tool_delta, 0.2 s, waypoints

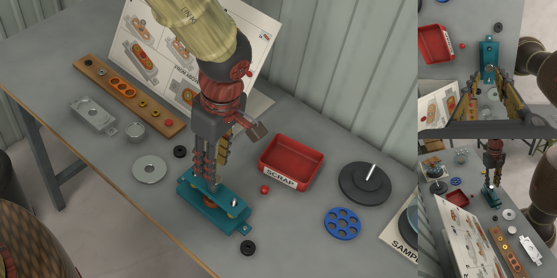R 40 738 545, 0 100 2, -63 1 -77, 38. Camera 867, 3 77 64, 100 -4 0

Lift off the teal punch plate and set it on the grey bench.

R510505530499501506500
